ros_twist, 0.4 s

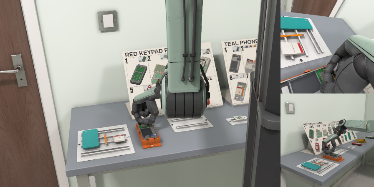R 284 -383 834, 6 12 -99, 91 -41 1, 0, tips 22 48 130, 25 64 131, 8 52 89, -13 49 80. Base. Camera 8 562 1350, 27 -89 -37, -96 -26 -6

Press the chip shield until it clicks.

twist: {linear: {x: 0.000, y: 0.001, z: -0.014}, angular: {x: 0.00, y: 0.00, z: 0.41}}
gripper: {position: 0.000}
thumb: {thumb_x: 0.000, thumb_y: -0.005, thumb_z: -0.005}
index: {index_x: 0.002, index_y: -0.009, index_z: -0.004}
middle: {middle_x: 0.000, middle_y: 0.000, middle_z: -0.010}
ring: {ring_x: 0.000, ring_y: 0.000, ring_z: -0.010}
cmd_vel: {linear: {x: 0.000, y: 0.000}, angular: {z: 0.000}}
